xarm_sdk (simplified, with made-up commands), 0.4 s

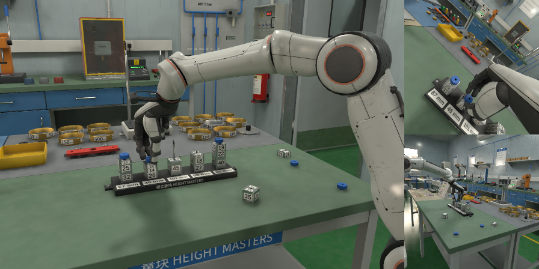R 689 319 869, 2 0 -100, 98 20 1, 27, tips 22 42 177, 34 90 178, 9 91 178, -14 57 94, -30 56 85. Base. Camera -243 532 1219, 89 -36 -29, -38 -93 1
arm.set_servo_cartesian([688.6, 318.8, 869.1, 179.2, 0.4, 101.7])
arm.set_gripper_position(168)
arm.move_thumb(21.7, 42.2, 176.5)
arm.move_index(33.8, 90.1, 178.3)
arm.move_middle(9.0, 90.6, 178.0)
arm.move_ring(-14.0, 57.5, 94.0)
arm.move_little(-30.0, 55.8, 84.7)
base.move(0.0, 0.0, 0.0)

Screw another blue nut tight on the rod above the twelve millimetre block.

arm.set_servo_cartesian([687.7, 318.8, 869.1, 179.8, 0.5, 124.5])
arm.move_thumb(22.0, 42.6, 176.5)
arm.move_index(33.4, 90.0, 178.1)
arm.move_middle(9.0, 90.3, 178.2)
arm.move_ring(-14.1, 57.5, 94.1)
arm.move_little(-29.6, 55.8, 84.7)
